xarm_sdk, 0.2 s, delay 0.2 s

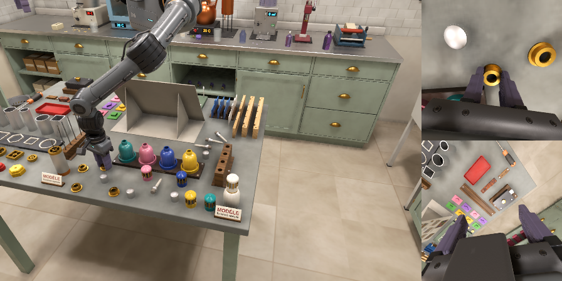R 425 -459 493, 0 0 -100, 0 -100 0, 94. L 490 231 18, 0 0 -100, 29 -96 0, 30. Base. Camera 768 1131 751, -56 -58 -59, -72 69 0
right.set_servo_cartesian([424.9, -458.7, 492.9, 180.0, 0.0, 0.0])
right.set_gripper_position(850)
left.set_servo_cartesian([490.2, 230.6, 18.4, -179.9, 0.1, 17.1])
left.set_gripper_position(271)
base.move(0.0, 0.0, 0.0)

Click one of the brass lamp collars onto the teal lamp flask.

left.set_servo_cartesian([490.2, 230.5, 21.6, -180.4, -0.1, 17.1])
left.set_gripper_position(240)
base.move(-0.1, 0.2, 0.0)
